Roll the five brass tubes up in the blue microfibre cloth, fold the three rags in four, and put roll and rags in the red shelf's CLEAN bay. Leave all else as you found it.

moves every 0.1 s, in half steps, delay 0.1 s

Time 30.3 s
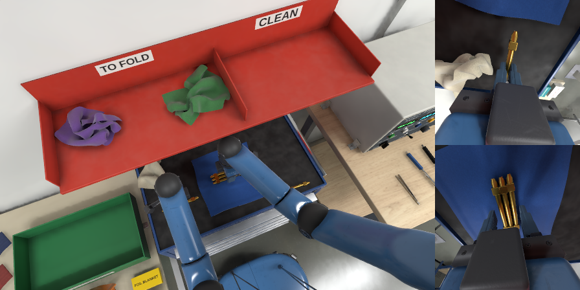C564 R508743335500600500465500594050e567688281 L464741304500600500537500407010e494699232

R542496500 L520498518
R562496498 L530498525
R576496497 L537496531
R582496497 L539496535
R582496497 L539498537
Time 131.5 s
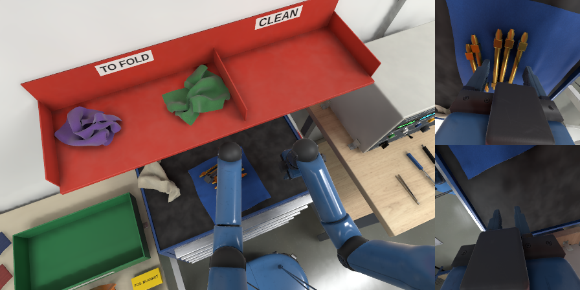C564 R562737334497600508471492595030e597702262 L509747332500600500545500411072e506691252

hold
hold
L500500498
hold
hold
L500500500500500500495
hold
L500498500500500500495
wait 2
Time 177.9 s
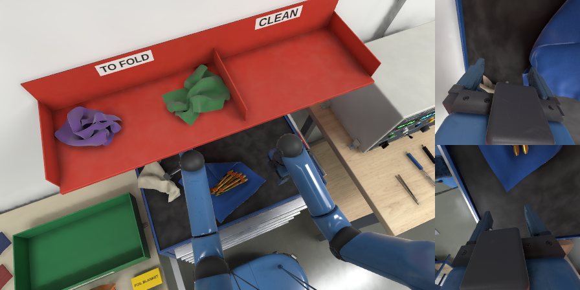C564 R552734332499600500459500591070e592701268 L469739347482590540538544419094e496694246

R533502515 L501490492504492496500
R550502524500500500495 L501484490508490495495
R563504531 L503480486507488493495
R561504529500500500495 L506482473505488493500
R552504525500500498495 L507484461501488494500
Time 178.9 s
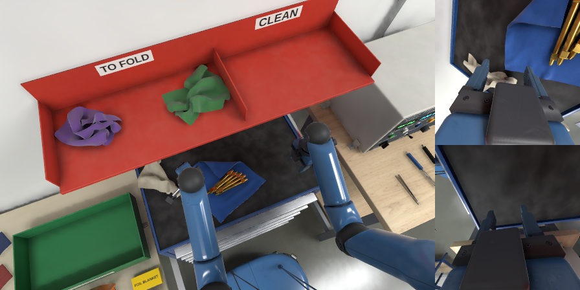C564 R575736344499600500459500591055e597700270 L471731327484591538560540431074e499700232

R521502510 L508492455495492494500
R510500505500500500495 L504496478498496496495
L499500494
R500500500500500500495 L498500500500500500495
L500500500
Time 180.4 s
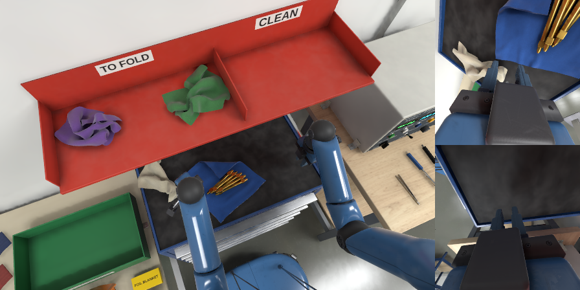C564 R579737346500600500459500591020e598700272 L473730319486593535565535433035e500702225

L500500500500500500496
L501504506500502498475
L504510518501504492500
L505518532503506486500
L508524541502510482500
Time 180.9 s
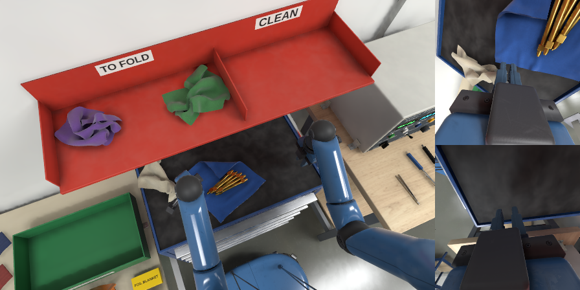C564 R579737346500600500459500591020e598700272 L473731322490593536565533431009e499701227

L508528547502512480500
L508528549504512478500
L512528547504512478500
L514528541502512478500
L517526535500514478500
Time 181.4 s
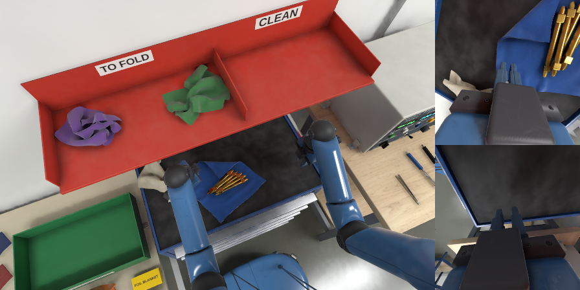C564 R579737346500600500459500591020e598700272 L476740335514592538562522425009e494698237

L522524526498518478500
L532518521498516482500
L540512521
L546506522500504498500
L548500524500502498500
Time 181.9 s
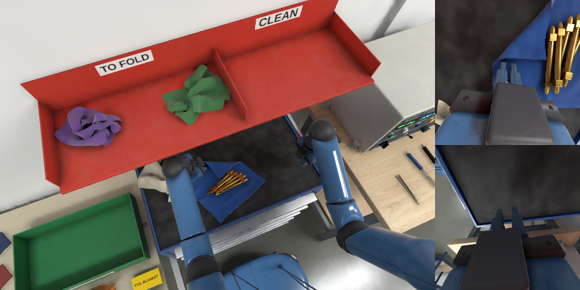C564 R579737346500600500459500591020e598700272 L484745342531589534556512418009e491693246

L547496530
L545496534500500500497
L540492541
L532490545
L528490548
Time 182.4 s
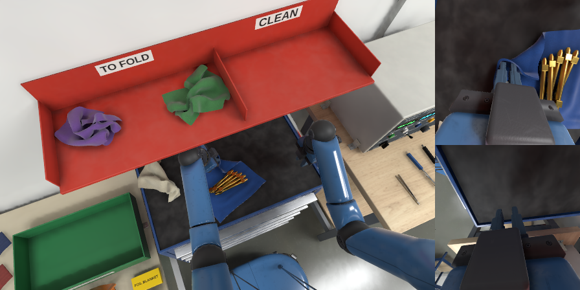C564 R579737346500600500459500591020e598700272 L497744352532589534555512417009e494690253

L526490548
L525490550502500500508
L523488552
L518488547
L513492537
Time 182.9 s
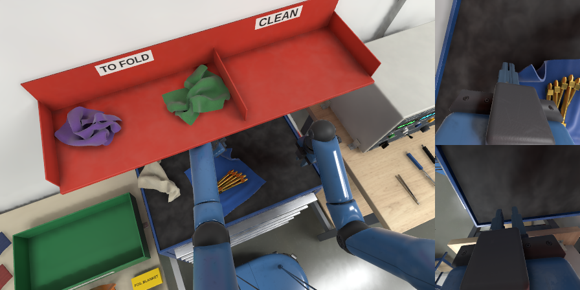C564 R579737346500600500459500591020e598700272 L503741366532588534555512417006e496680266

L508496523
hold
hold
L500498498
hold
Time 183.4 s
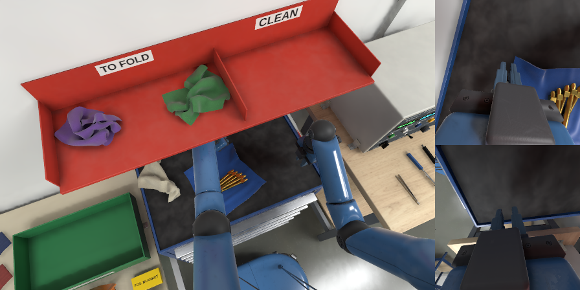C564 R579737346500600500459500591020e598700272 L505741370532588534555512417009e496674272

hold
hold
L499496484499498506540
L497492462497494512540
R500498498 L495490444495492516540
L496488430494492521540
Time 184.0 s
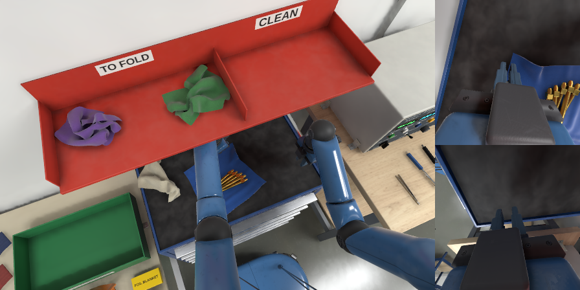C564 R579737346500600500459500591020e598700272 L504740367527590534556514419009e498679267

L499492422486494519540
L501496422477494514540
L505498423475494512534
L505502423475496512500
L505502421473496512500
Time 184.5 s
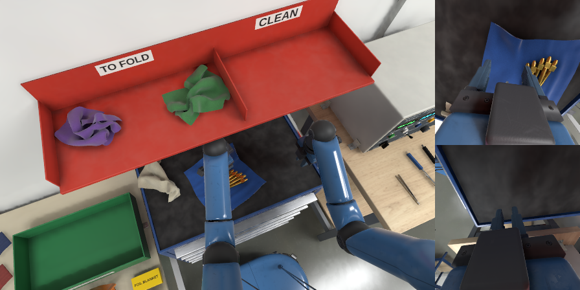C564 R579737346500600500459500591020e598700272 L504738346510597521559511420075e503690254

L505500421473496512500
L504498433479496510500
L504498451485496507500
L502500474490498503500
hold
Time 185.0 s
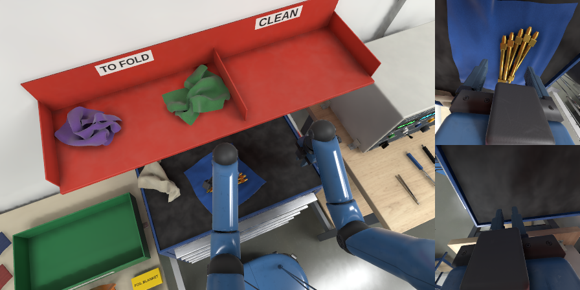C564 R579737346500600500459500591020e598700272 L505738327500600502562501422080e505694248

L500500500
hold
L502502500
L504512502500502500500
L509522505500504500500
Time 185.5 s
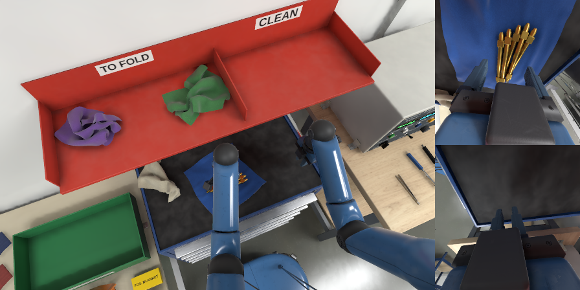C564 R579737346500600500459500591020e598700272 L505738326500600500562500422080e505694248

L511526509
L511528509500504500500
L511528509
L509526507500502500500
L504514504500502500500
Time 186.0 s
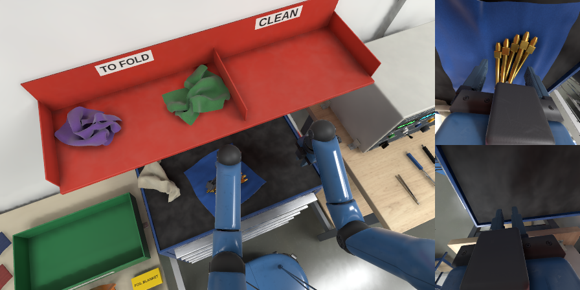C564 R579737346500600500459500591020e598700272 L508746329500600499560500420080e506693249

hold
hold
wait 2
L500500500500500500494
hold
hold
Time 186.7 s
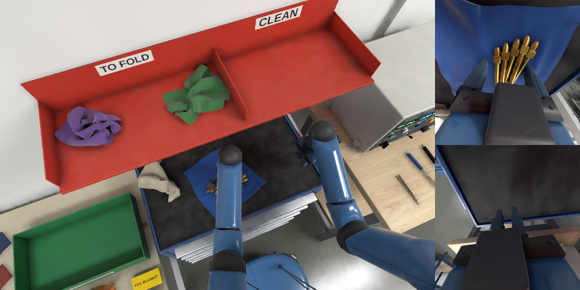C564 R579737346500600500459500591020e598700272 L509747329500600499559500419080e506693250

L500500500500500500494
hold
L500498498500500500494
hold
L500500500500500500494
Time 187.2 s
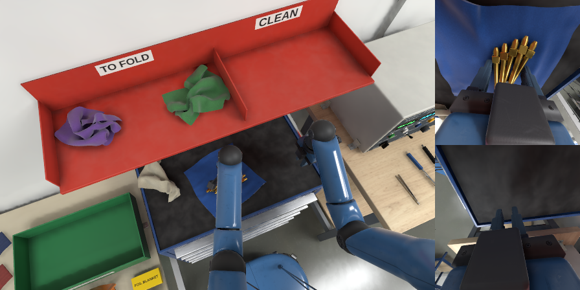C564 R579737346500600500459500591020e598700272 L509747329500600499559500419063e506693250

hold
L500500500500500500494
hold
L500500500500500500494
hold
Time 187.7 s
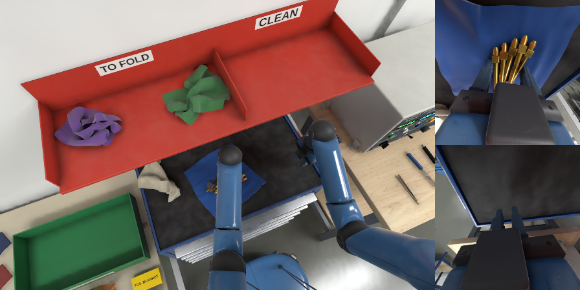C564 R579737346500600500459500591020e598700272 L509747329500600499559500419059e506693250

hold
hold
hold
hold
hold
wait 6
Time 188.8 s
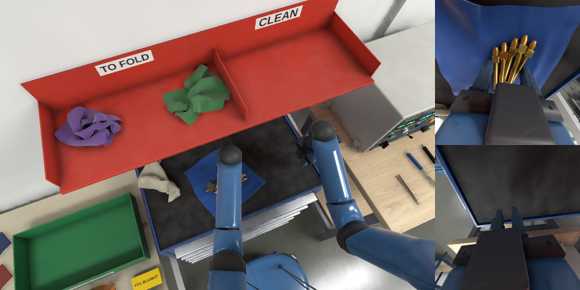C564 R579737346500600500459500591020e598700272 L509747329500600499559500419059e506693250

hold
hold
hold
hold
hold
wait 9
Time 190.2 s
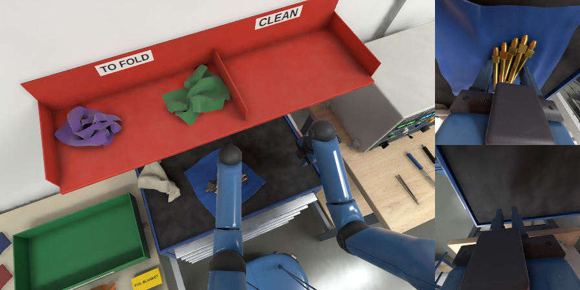C564 R579737346500600500459500591020e598700272 L509747329500600499559500419059e506693250

hold
hold
hold
hold
hold
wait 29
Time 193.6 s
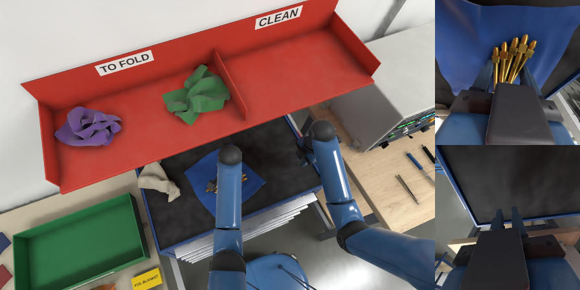C564 R579737346500600500459500591020e598700272 L509747329500600499559500419058e506693250

hold
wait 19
L500500498500500500460
hold
hold
hold
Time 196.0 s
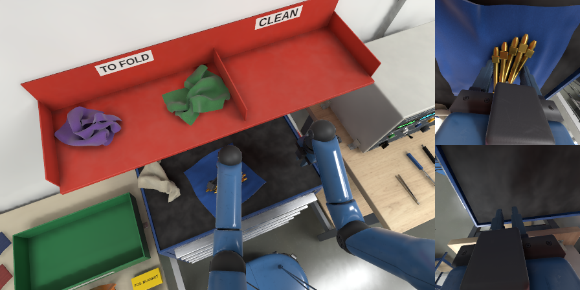C564 R579737346500600500459500591020e598700272 L509747329500600500559500419058e506693249

hold
hold
hold
hold
hold
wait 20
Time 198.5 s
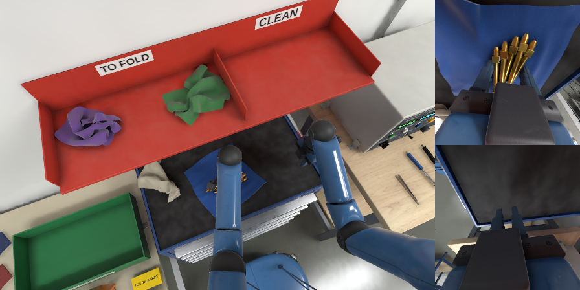C564 R579737346500600500459500591020e598700272 L509747329500600499559500419058e506693249

hold
hold
hold
hold
L502500500500500500515
L502500500500500500510
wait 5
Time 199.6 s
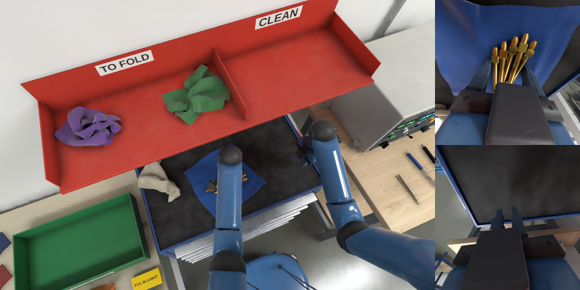C564 R579737346500600500459500591020e598700272 L509748329500600499559500419068e507693249

hold
L498484498
L494470497
L485468491
L478470482500502500500
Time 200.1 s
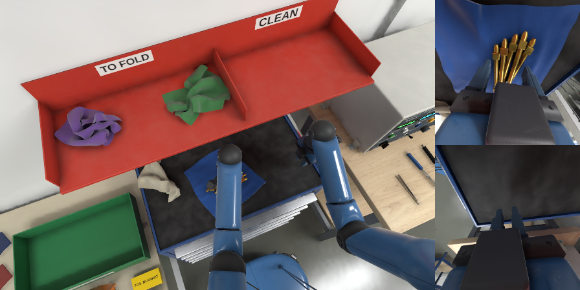C564 R579737346500600500459500591020e598700272 L508744329500600500559500419068e506693249

L467478473
L461490469500504502500
L463498471
L472498478500502500500
L485498489
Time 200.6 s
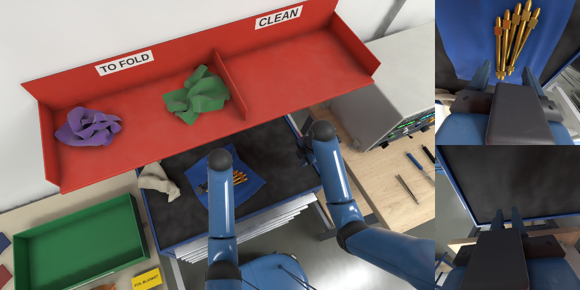C564 R579737346500600500459500591020e598700272 L500740322499600500557500418068e504696243

hold
hold
L502506500500500500480
L502514500
L502516500
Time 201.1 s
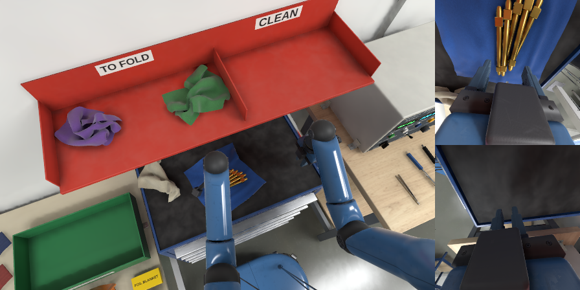C564 R579737346500600500459500591020e598700272 L498740321500600500556500417068e503696242

L502514500500498500500
L502514502
L502514502
hold
hold
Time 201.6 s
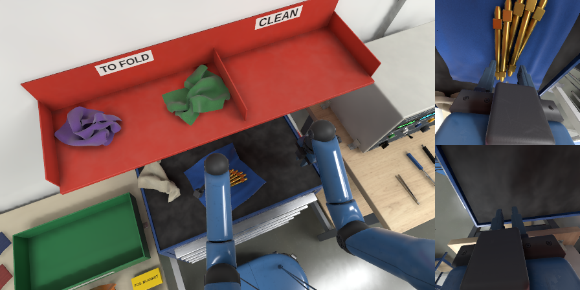C564 R579737346500600500459500591020e598700272 L498744321500600500557500418048e503696242

hold
L500500498500500500460
L500500498500500500460
L500500500500500500460
hold
L500498500500500500466
hold
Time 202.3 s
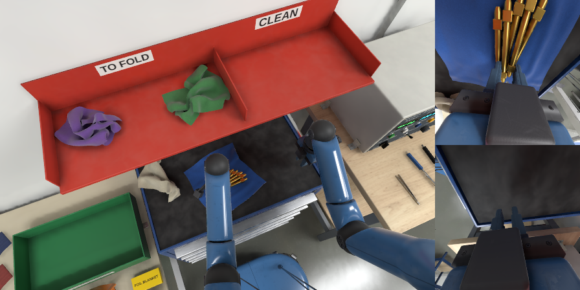C564 R579737346500600500459500591020e598700272 L498745321500600500557500418027e503696242

hold
hold
hold
hold
hold
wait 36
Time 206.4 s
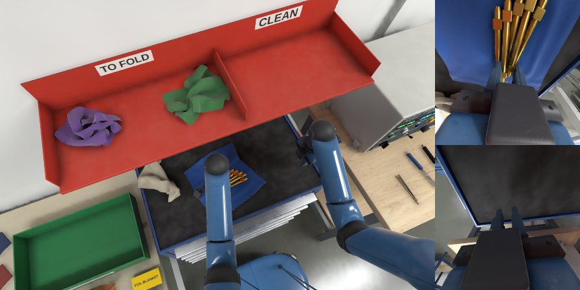C564 R579737346500600500459500591020e598700272 L498744321500600500557500418027e503696242

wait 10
R490500497500500500540 L498488498
R477500494500500500540 L496478496
R463498489500498500540 L487474491
R448498485500496500540 L478476484
R436500482500496500540 L468482477
